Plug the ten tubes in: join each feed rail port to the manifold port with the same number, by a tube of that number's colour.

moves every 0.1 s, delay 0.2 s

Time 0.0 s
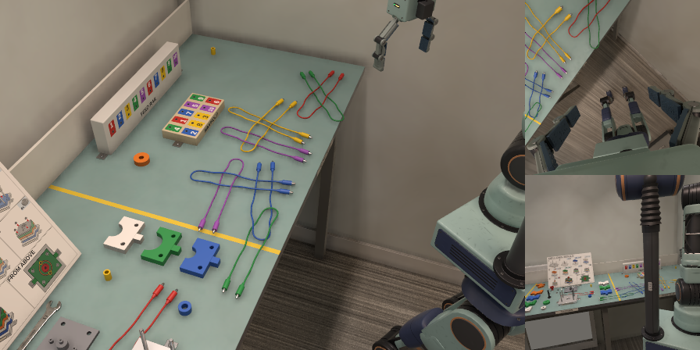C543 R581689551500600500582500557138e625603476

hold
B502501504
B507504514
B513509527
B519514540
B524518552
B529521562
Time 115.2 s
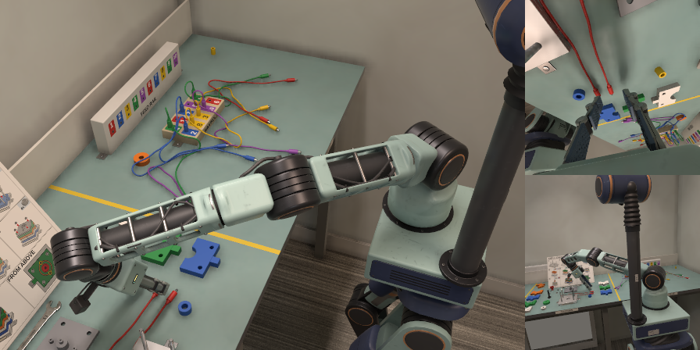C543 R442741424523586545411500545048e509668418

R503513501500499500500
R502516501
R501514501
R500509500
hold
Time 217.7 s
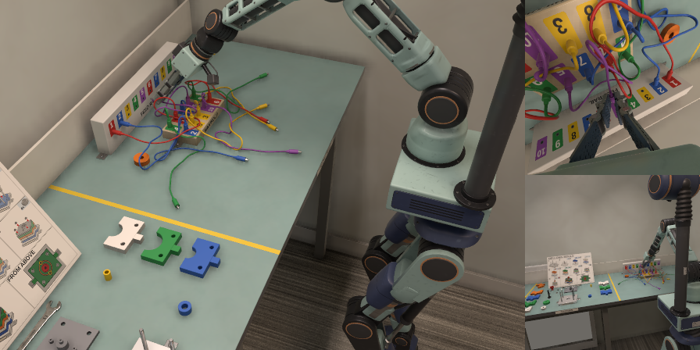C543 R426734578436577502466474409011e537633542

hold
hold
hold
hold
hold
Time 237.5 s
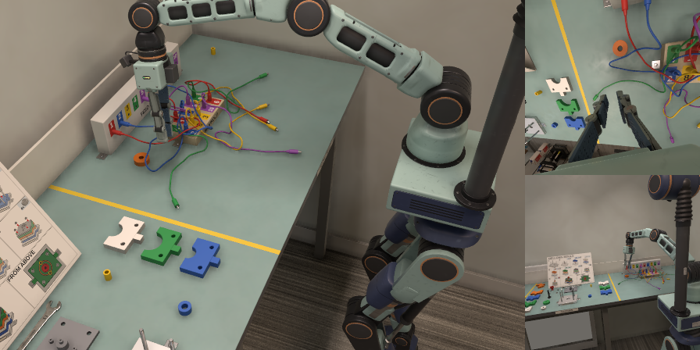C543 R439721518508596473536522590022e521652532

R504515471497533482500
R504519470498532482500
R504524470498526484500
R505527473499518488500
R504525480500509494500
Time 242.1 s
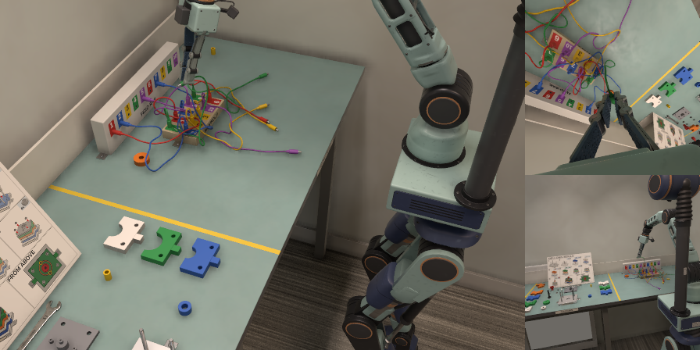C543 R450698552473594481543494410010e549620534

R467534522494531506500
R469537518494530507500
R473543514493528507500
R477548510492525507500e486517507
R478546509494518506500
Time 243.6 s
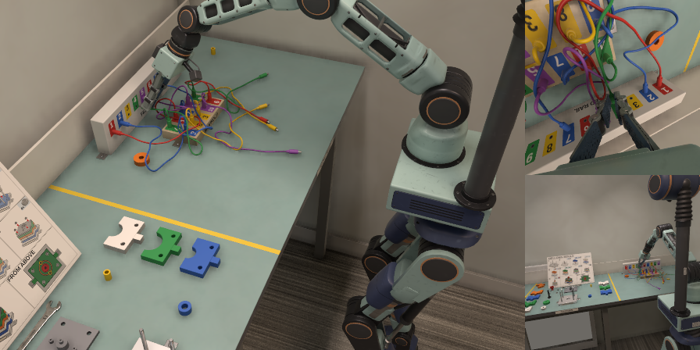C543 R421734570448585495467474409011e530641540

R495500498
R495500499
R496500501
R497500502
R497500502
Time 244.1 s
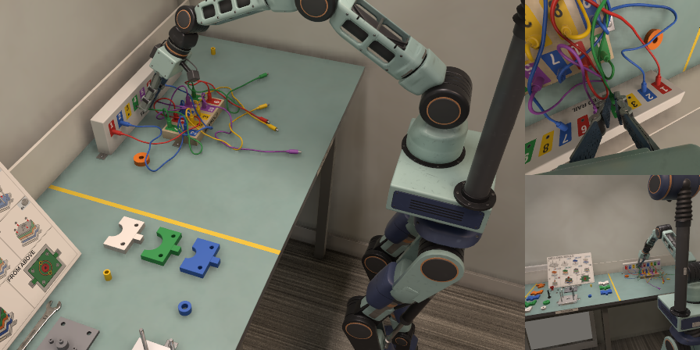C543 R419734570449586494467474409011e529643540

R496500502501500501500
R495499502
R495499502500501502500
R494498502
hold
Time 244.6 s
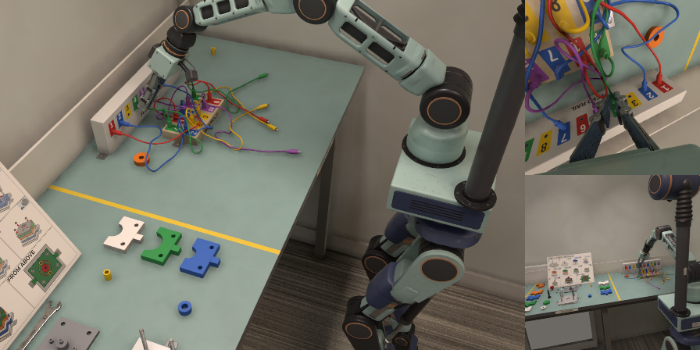C543 R418735570449586495467474409011e528644540

R495498502
hold
hold
R491497503501500503500
R487496505502501503500
R484495506502501504500
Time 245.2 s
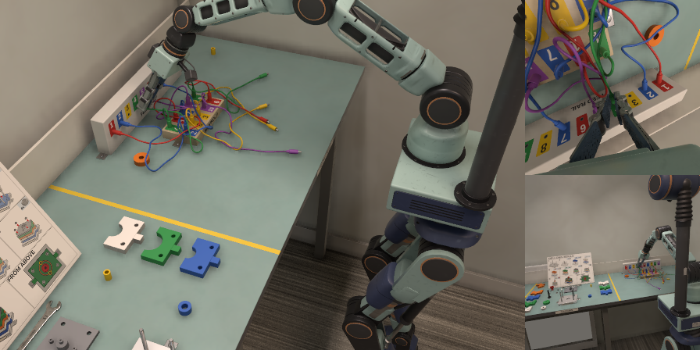C543 R417735571448585494467474409011e528645541

R483494507
R486495506
R485496506
hold
R485497506
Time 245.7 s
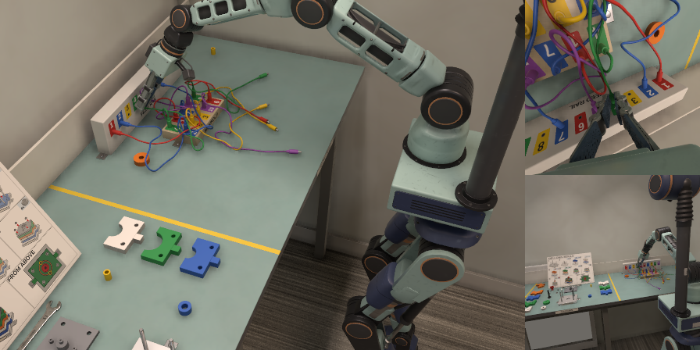C543 R416734571449586494467474409011e527647541

R485498505
hold
hold
hold
R490498504501501503500
R494498502501501502500
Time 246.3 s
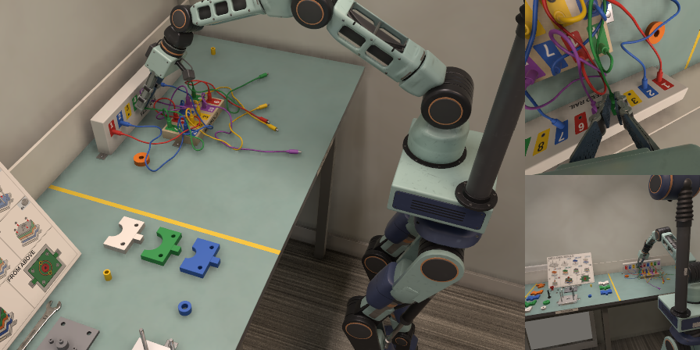C543 R416735571449586494467474409011e527647541

R498499501500500501500
R501499499500500500500
hold
hold
R501500499500500500511
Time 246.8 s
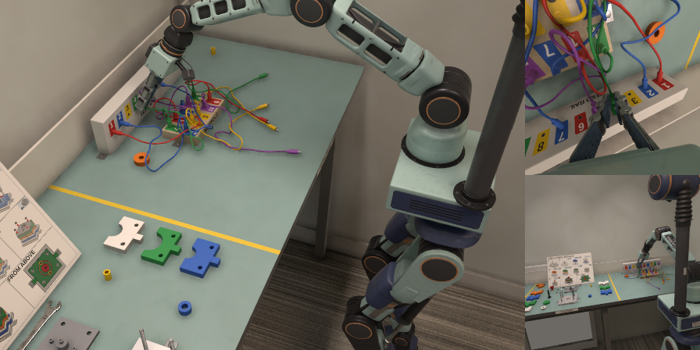C543 R416735571449586495467474409011e527645540

hold
hold
hold
hold
hold
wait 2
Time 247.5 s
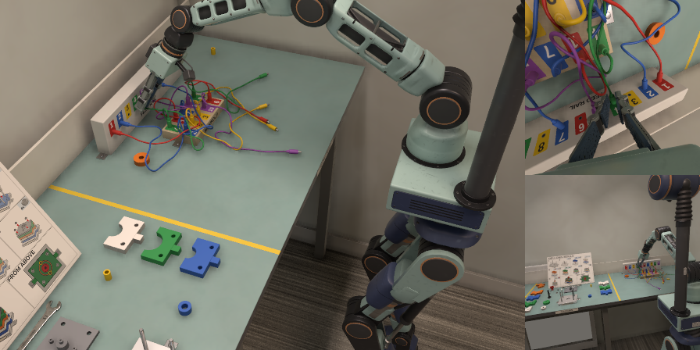C543 R416735571449586495467474409022e528645540

R501499501
R504494501
R508487501500499500500
R515477501501496499500
R521469501503492497500
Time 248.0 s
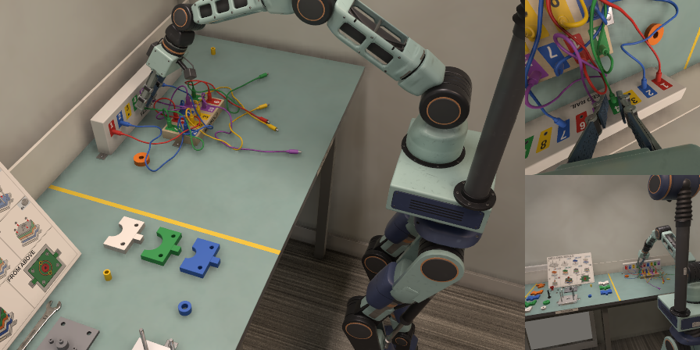C543 R418732571449586495467474409022e529643540

R525466500506482494500
R526468499509473491500
R527472499510467490500
R529476498509465490500
R532483497507464490500
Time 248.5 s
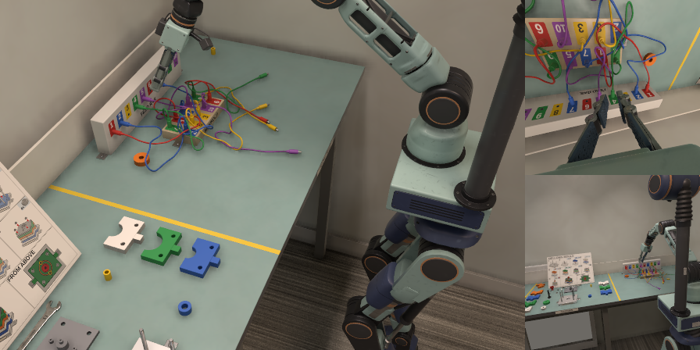C543 R431715571462592489502489401022e536635541

R534489496506463491500
R535495497504463492500
R536500497501463492500
R536505498499462493500
R535509498498462494500
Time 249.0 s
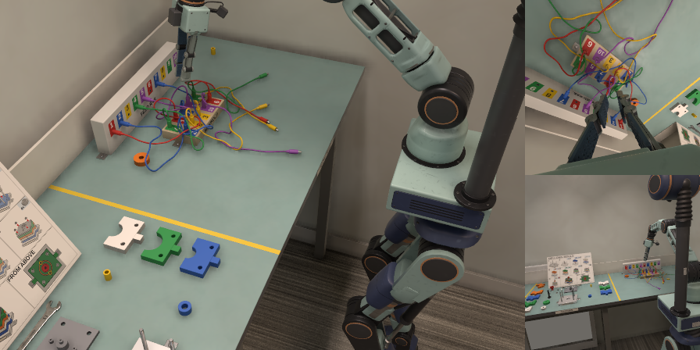C543 R448709570483597482558495419022e538634544

R536511498496462494500
R534512497494463494500
R534513498492463495500
R533514498491465497500
R534515498489465497500
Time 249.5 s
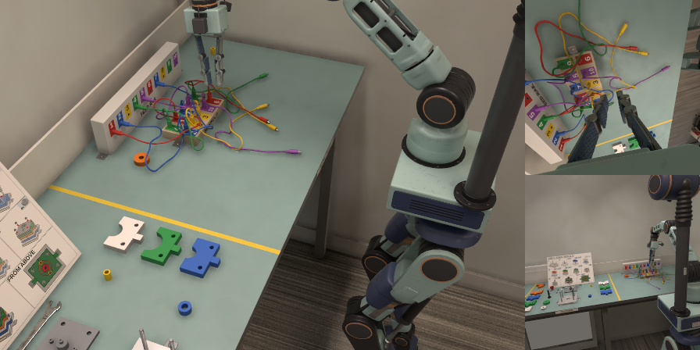C543 R469715569512595473597483484022e539636550

R534515498487464497508e501510515
R532517499485465498500
R532518499484467499500
R533521498483468500500
R533524498482470500500
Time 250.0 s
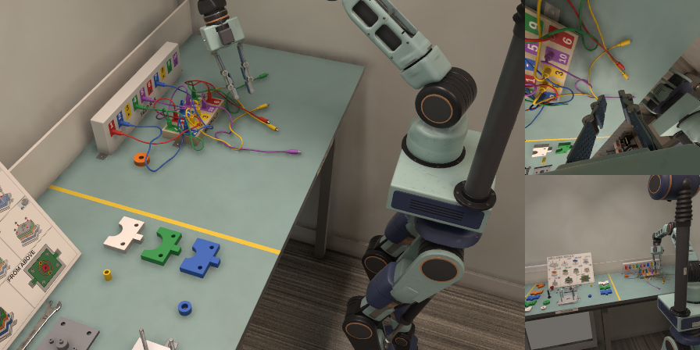C543 R487724569535587466585486551030e540641558

R529527498486478500500
R524529498491487499500
R515525499496494500500
R506518500499498500500
R502509500
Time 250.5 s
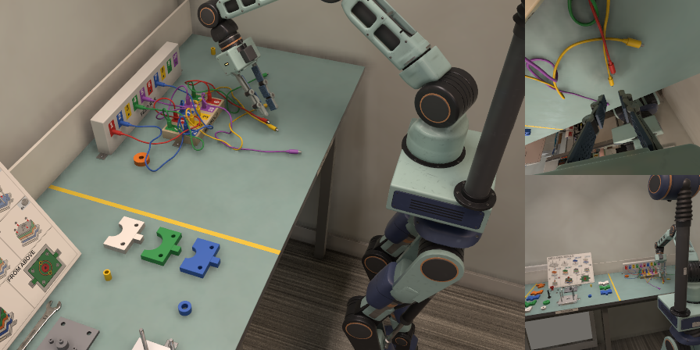C543 R501738568549579462561500579030e540645563

hold
hold
hold
R499504500500500500492
R499508500
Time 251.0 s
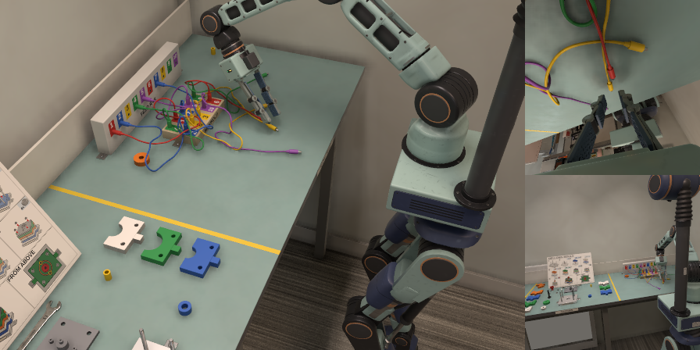C543 R502741568549579463561500579030e540646563

R499512501
R500514501
R500512500
R499508499
R497504497
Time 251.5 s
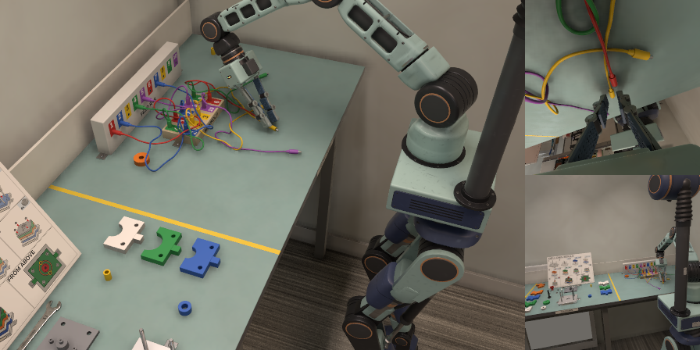C543 R501746568549579462561500579022e538649564

R494501494
R489500490
R487500487
R488500488
R492499492
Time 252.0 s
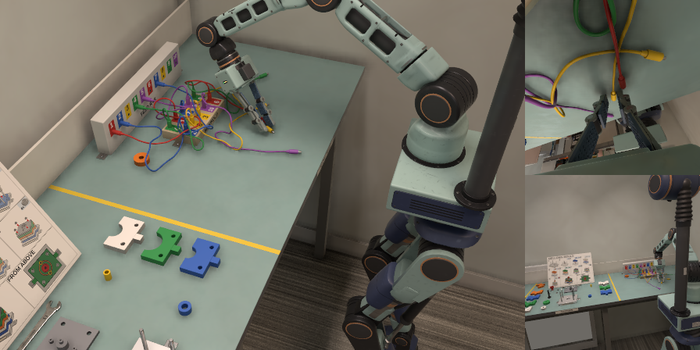C543 R497748564549579463561500579022e535651562

R496495496
R499489502
R500484512
R500482522500500500526
R499488529
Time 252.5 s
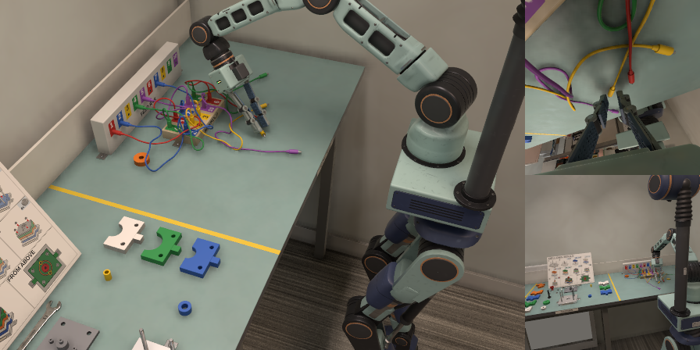C543 R495744563549579463561500579022e535651561

R498496531
R499501526
R500502516
R500501506
hold
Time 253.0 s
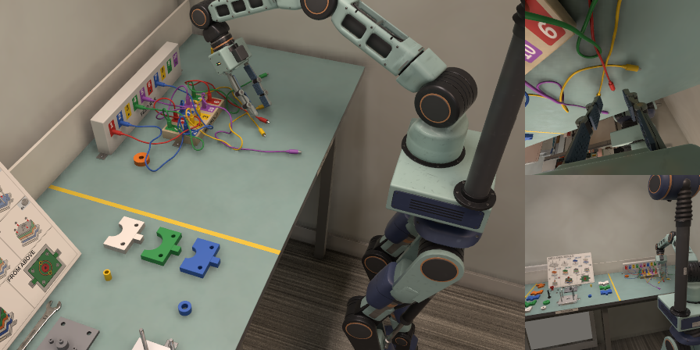C543 R494740577549579462561500579048e534657566

hold
R500500500500500500474
hold
hold
hold
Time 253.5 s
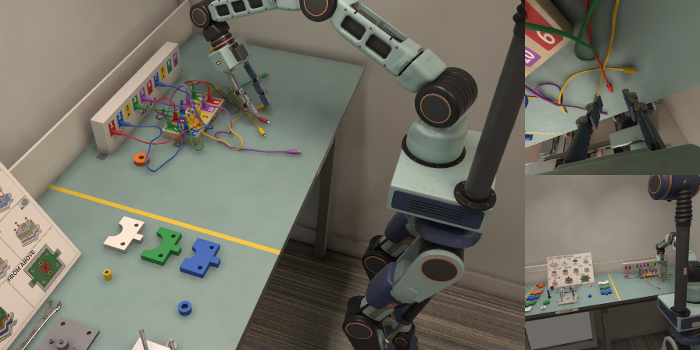C543 R494740578549579462561500579044e534658566

hold
hold
R500501500
R501504499500498500500
R502509498500496500500
R502514497
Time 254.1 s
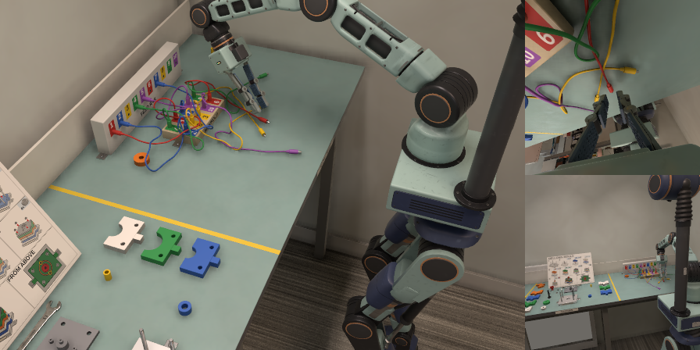C543 R494741578549579463561500579022e534658566

R502516499500499500500
R501514500
R500509500
R500504500
hold
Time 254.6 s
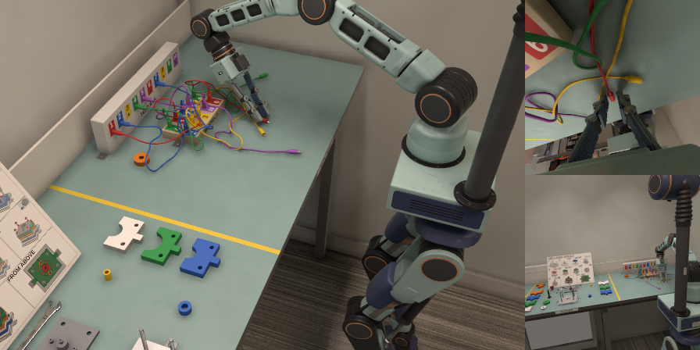C543 R495748577550579464558500581022e533660566

hold
R500501500500500500479
R500500500
hold
hold
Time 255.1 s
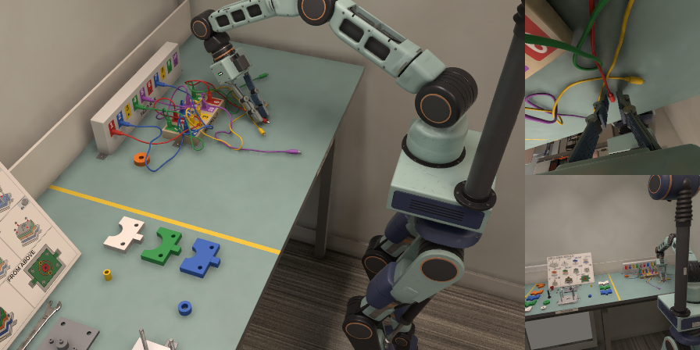C543 R495748577550579464558501581012e533660566

hold
hold
hold
hold
R500493500
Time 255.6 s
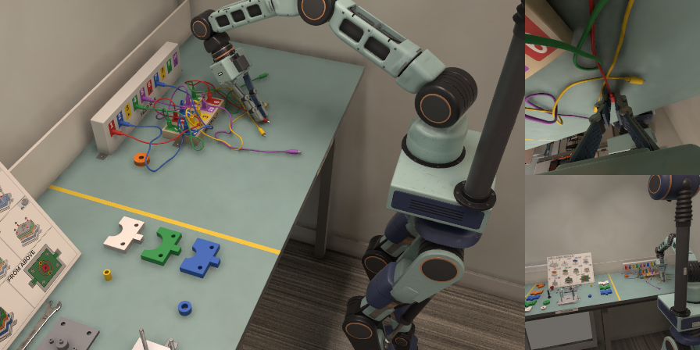C543 R495748577550579464558500581010e533660566

R499485500501500500500
R498474501502502500500
R496465502505506500500e509481498
R493458503510515501500e515471495
R492456503515523502500
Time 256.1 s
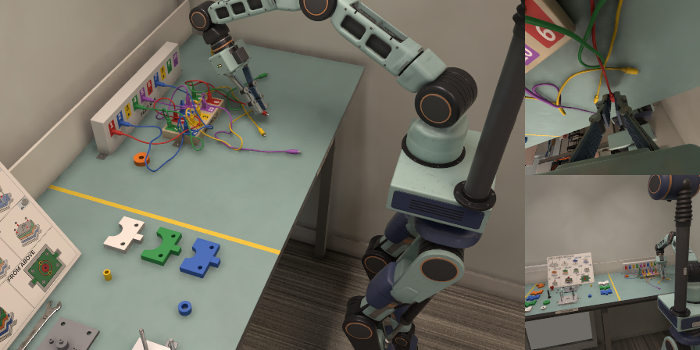C543 R494737577549580465561497579010e535654565

R491459503517528502500
R489462504517531503500
R488465505515532504500
R486466505514533504500
R481469505512534505500
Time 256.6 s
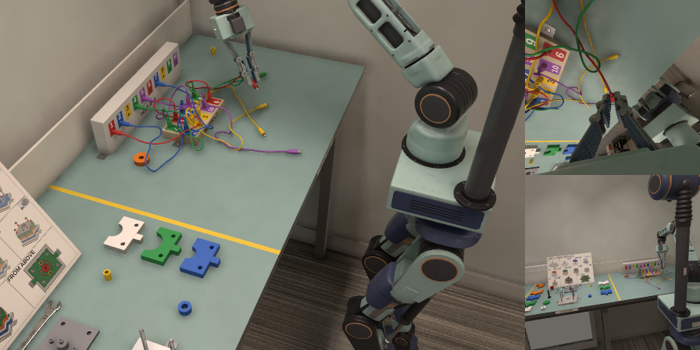C543 R489717579529591470590484540010e543638559

R477473506510534506500
R473480506508534506500
R469487505507535506500
R466495504505535507500
R464500504503536509500
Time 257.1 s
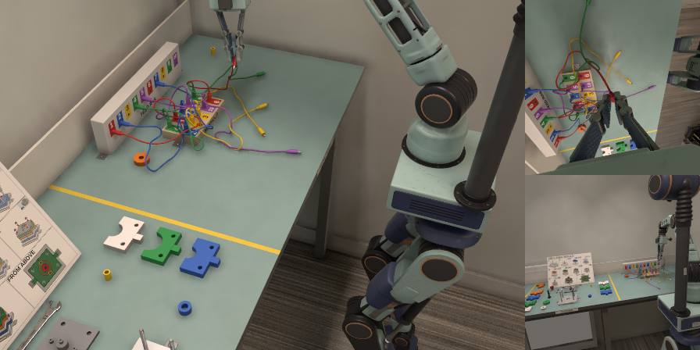C543 R475702582501598479594493468010e549627551

R465505504501536510500
R466509503499535510500
R467513502497534510500
R467516502496535511500
R468518503494534511500
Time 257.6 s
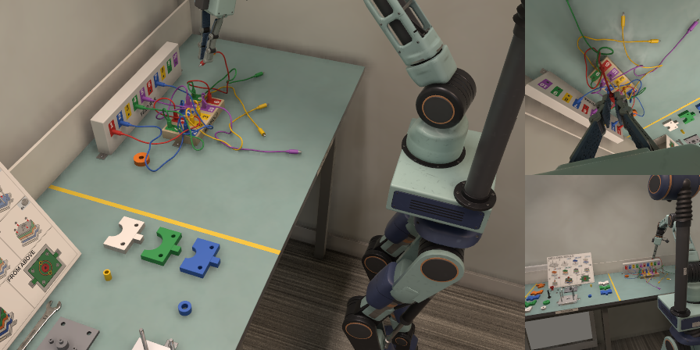C543 R456706583473595487554504416010e549625546

R469519503492533512500
R472523503490532513500
R474527502489532514500
R478533503487530514500
R482539504487527513500e497510516
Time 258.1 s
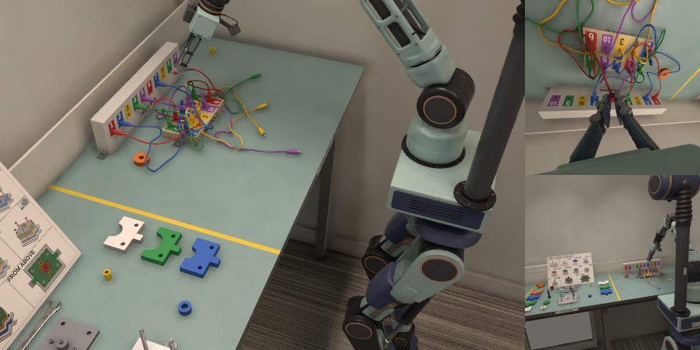C543 R440717585448585497495493400010e546626544

R483539507490520510500
R482533507494511506500
R483521506497504502500
R486510504
R493503502
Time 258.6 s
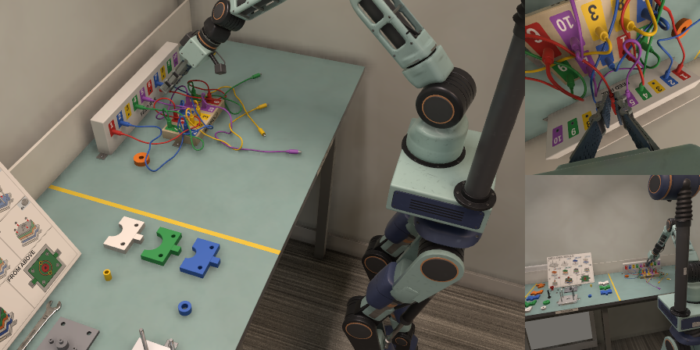C543 R429734588436577502467474409010e541635552

hold
hold
hold
R498500501501501501500
R496500501
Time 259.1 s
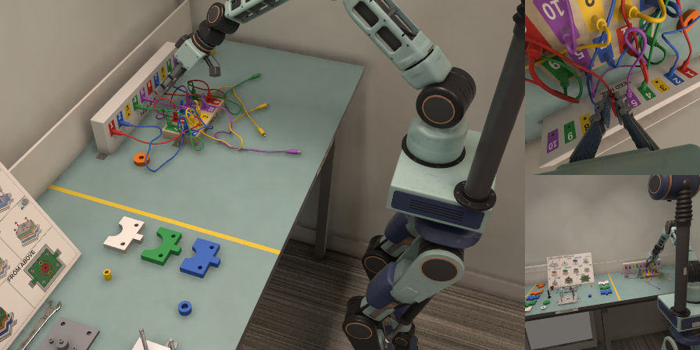C543 R428734588436576502467474409010e540636552

R496501501500501501500
R497500502
R497500501
R497500501
R496500501501500501500
